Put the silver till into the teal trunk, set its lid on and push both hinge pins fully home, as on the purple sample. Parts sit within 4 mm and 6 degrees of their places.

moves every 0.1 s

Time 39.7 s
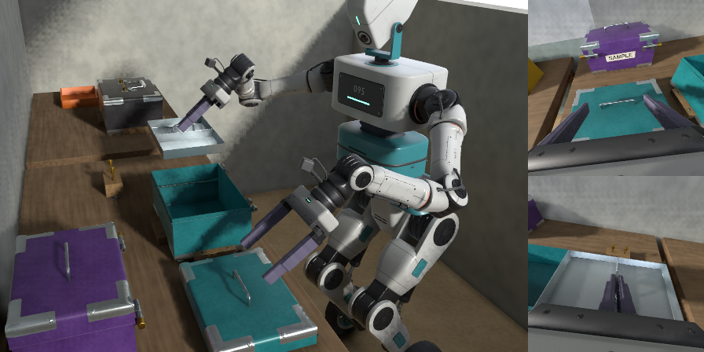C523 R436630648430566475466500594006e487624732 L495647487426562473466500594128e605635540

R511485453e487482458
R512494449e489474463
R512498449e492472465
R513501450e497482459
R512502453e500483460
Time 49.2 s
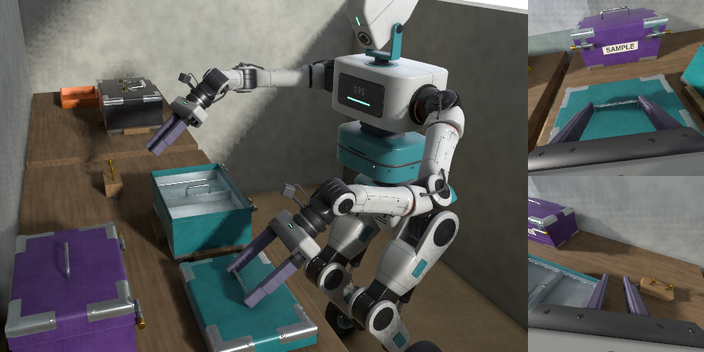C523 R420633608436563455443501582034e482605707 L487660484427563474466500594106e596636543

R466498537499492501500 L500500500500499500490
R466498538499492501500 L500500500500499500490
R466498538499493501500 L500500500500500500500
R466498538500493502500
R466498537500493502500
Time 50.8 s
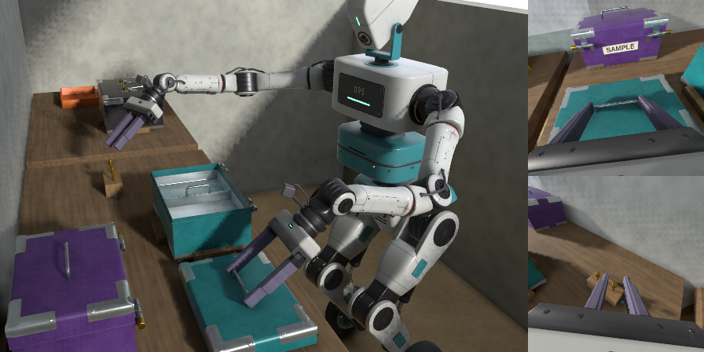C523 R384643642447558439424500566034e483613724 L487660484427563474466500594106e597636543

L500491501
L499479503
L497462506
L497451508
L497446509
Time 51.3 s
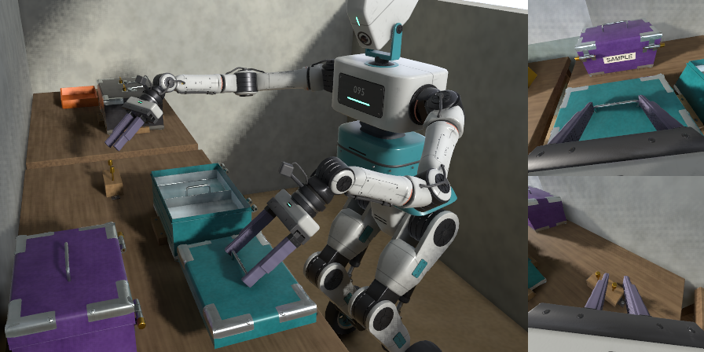C523 R384643642447558439424500566034e483613724 L486646486427563474466500594106e595630542

L496446511
L493450519
L490458528
L487472538e488497506
L484484547
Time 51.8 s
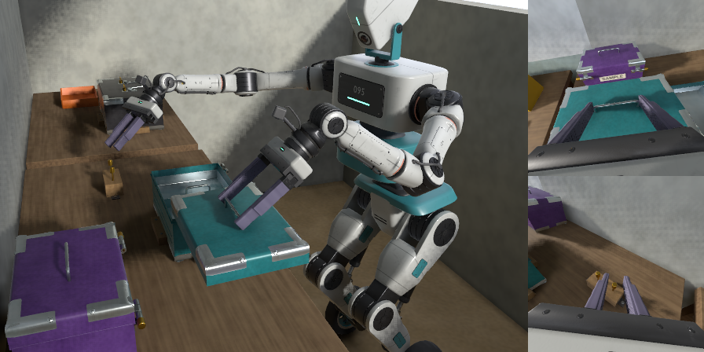C523 R384643642447558439424500566034e483613724 L482623499427563473466500594106e589621542

L482495551500501501500
L482498551
L482499551500501501500
L482498551
L482499551
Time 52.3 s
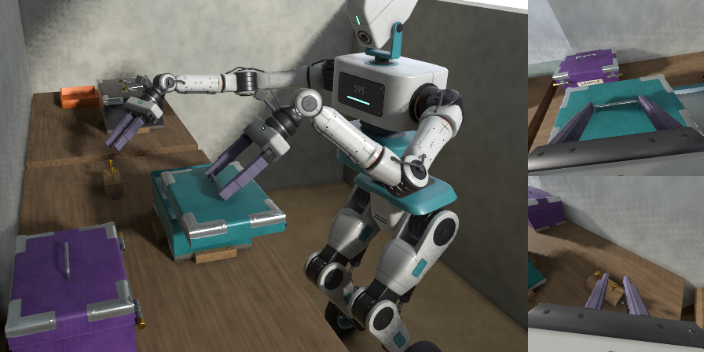C523 R384643642447558439424500566034e483613724 L472622526427562473466500594106e581625547

L482499551500501501500e479505517
L483499551
L483499551500501501500
L482497551e481495516
L483499551500501501500e482489513
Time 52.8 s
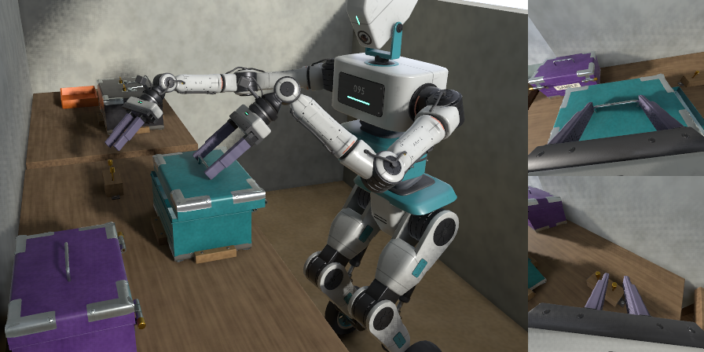C523 R384643642447558439425500566034e483613724 L462622554426561473466500594106e570625556

L485505546e486487509
L487511538e491490506
L492516523e497494501
L497516510e502501498
L501510502e503504498
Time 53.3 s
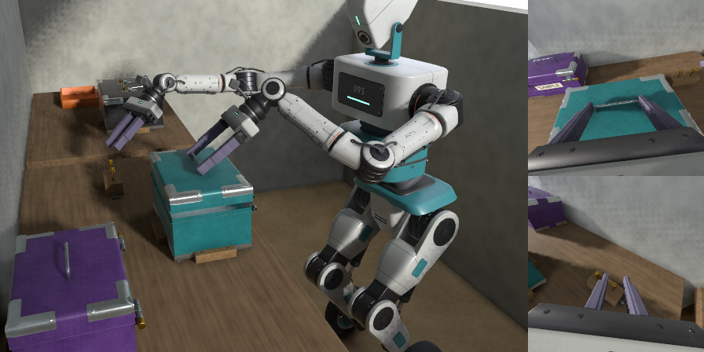C523 R384643642447558439424500566034e483613724 L456628571425561473467500594106e566622559

Le501503500
hold
hold
L500503500
L499507500499499501500
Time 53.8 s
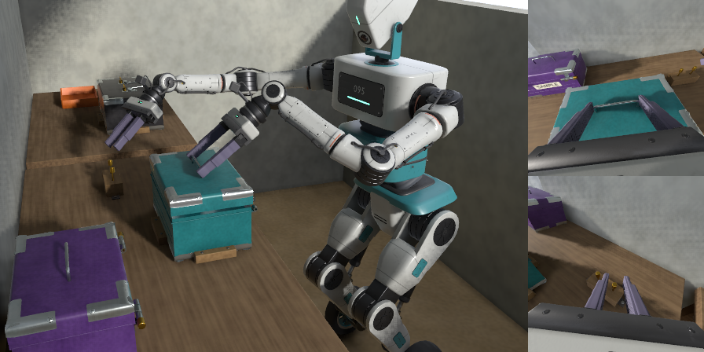C523 R384643642447558439424500566034e483613724 L456630571425561474467500594106e566623559

L500508499
L500506500
L501504500
L500503500
hold
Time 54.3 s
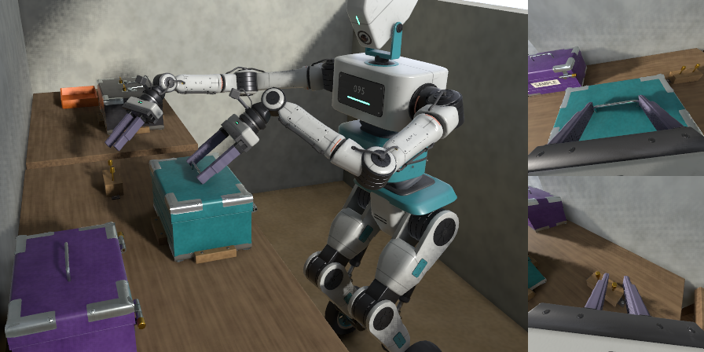C523 R384643642447558439424500566034e483613724 L456633571425560473466500594106e567625559

hold
hold
R498506498500500500496 L500500500500499500522
R497512497
R495518495
R494521494
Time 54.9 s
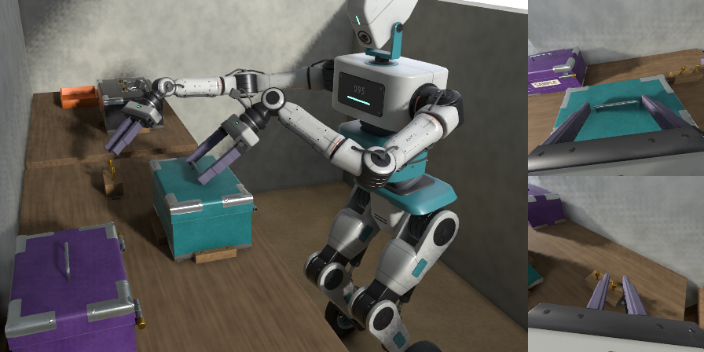C523 R383648641447558439424500566030e483614721 L456633571425560473466500594128e567625559

R495519494
R497512496
R498506498
R499504499
hold
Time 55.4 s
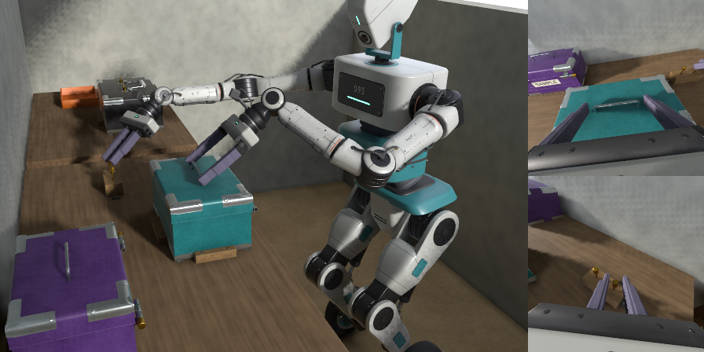C523 R381654639447558439424500565030e483617716 L456633571425560472465500594128e567625559

hold
R500500501500500500470
hold
R500500500
hold
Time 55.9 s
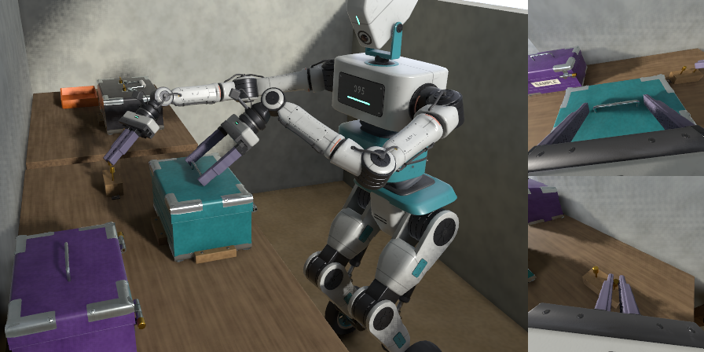C523 R381654639447558439424500565013e483617716 L456633571425560472465500594128e567625559

hold
hold
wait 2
R500490500 L500491500
R500478500 L499480498500500500460
R501462500 L495469493500499499460
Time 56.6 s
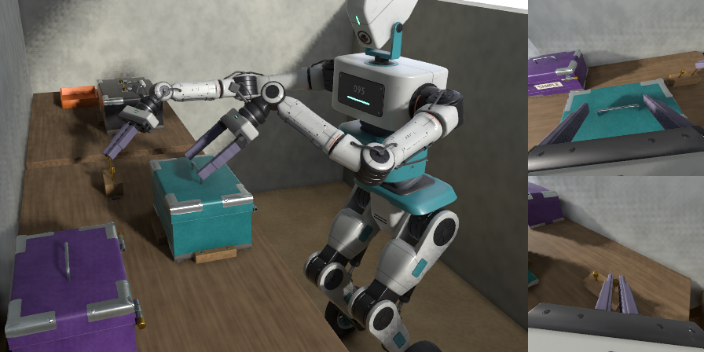C523 R381648639447558439424500566012e483615717 L455628570425561472465500594127e566623559

R503455500499500499500 L489466486501497498460
R512464503495501494500 L479472475502495497460
R522480505491501490500 L472484466502493496460
R528495506488502488500 L473504471501494496460
R531505505486502486500 L479521480500496498460e493490511
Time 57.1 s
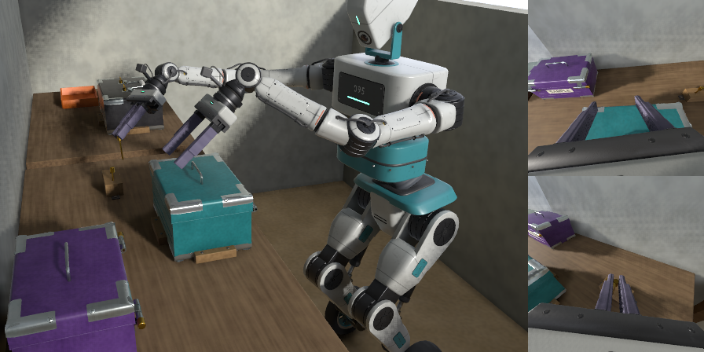C523 R391635641453557432428520566012e483611726 L443621557433567468457500590088e557607567

R531509504485502486500 L487526488500498500460e497499503
R530509504485502487500 L494522494500499500460
R530507503485502488500 L497513499500500500474
R529505502485503488500 L499505500
R527504500485503489500
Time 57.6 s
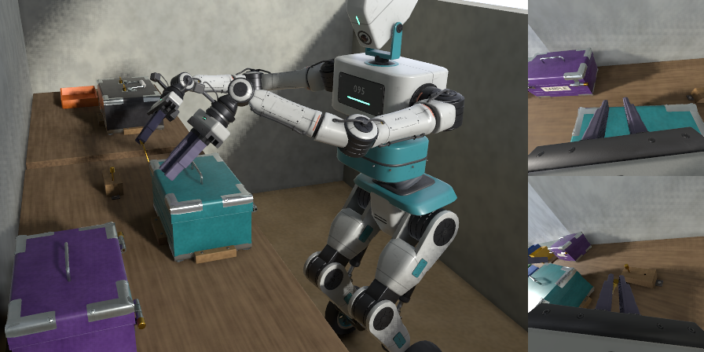C523 R407639643462546420441554559012e490618743 L441628554433567467455500590034e556608568

R526503499484503490500e514506525
R526503499484503490500e515505524
R526502500484504490500
R525501499484504490500
R526501499485504490500
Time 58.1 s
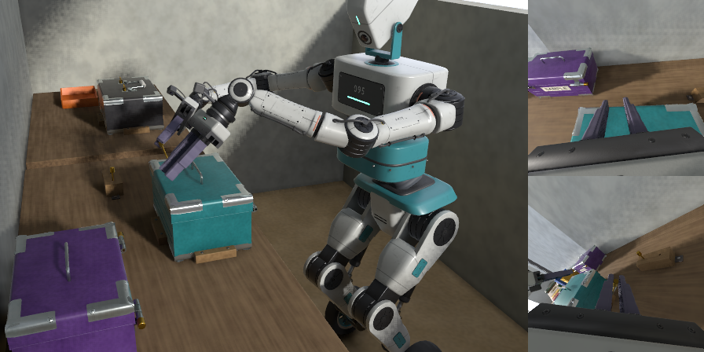C523 R422640643462528412458580543012e498622756 L441628554433567467456500590034e556608568

R527502499485504489500
R529501499485505489500
R531501499486506489500
R532501498487506488500
R534501497488506487500
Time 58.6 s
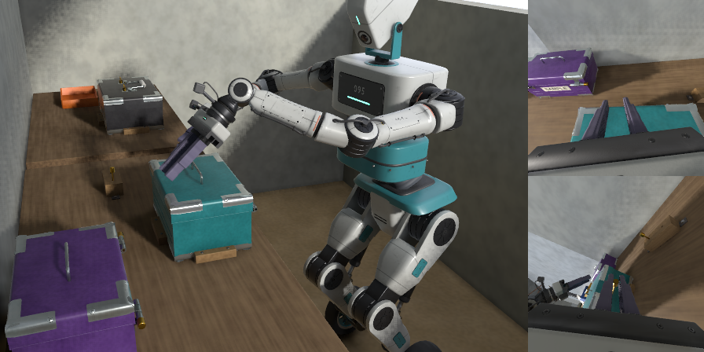C523 R438641642457513411481596523012e506623765 L441628554433567467456500590034e556608568

R536501497489507486500
R537501497490507486500
R536502497490507486500
R532507492492506488500
R527510485494504491500
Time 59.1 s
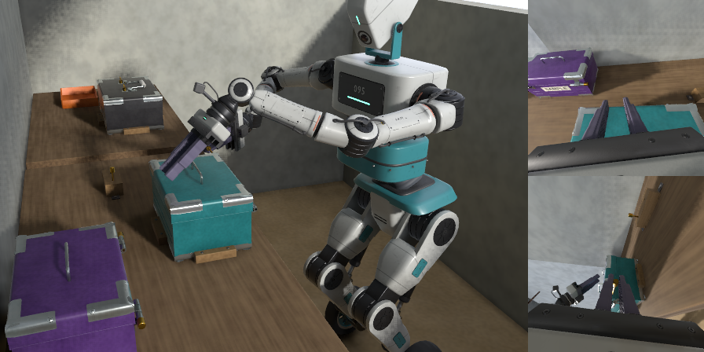C523 R457643640448510415508599507012e509620769 L441628554433567467455500590034e556608568

R518511482496502495500
R510511484
R504506491
R501502497
hold
hold
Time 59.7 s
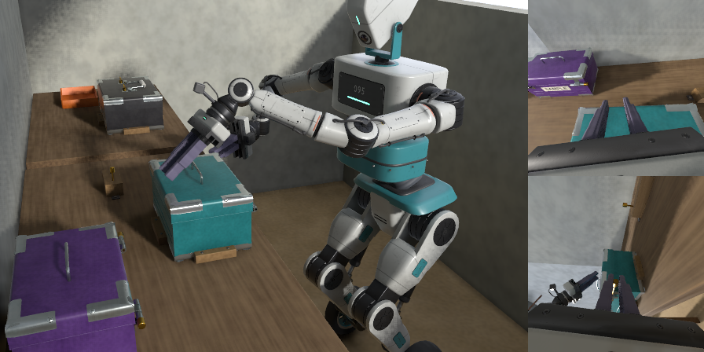C523 R461647634447509415511599504012e507627765 L441628554433567467455500590034e556608568

R501499497501500501500
R501499494
R502500493
R502500493
R503500493
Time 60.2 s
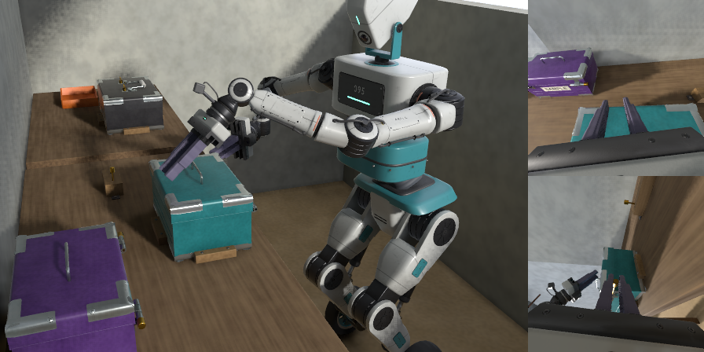C523 R462647632447509416510599505012e506629762 L441628554433567467455500590034e556608568

R503500494
hold
R500500499
hold
hold
R503500493
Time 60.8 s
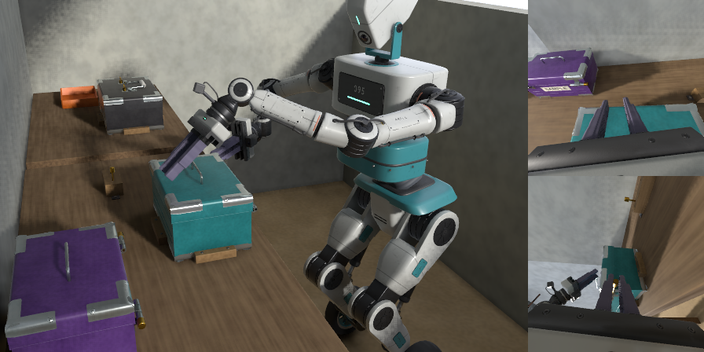C523 R463647630447510416510599505012e505630761 L441628554433567467455500590034e556608568

R505500485
R507500480
R507499479
R507500481
R506500484
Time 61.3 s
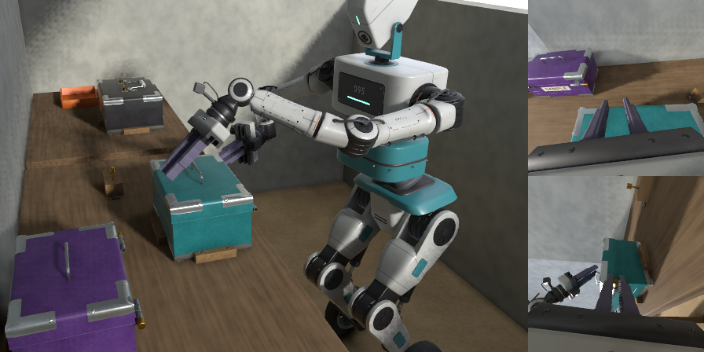C523 R466647620447509416510599505012e502636752 L441628554433567467455500590034e556608568

R504500489
R502500494500500500515
hold
R501500497
hold
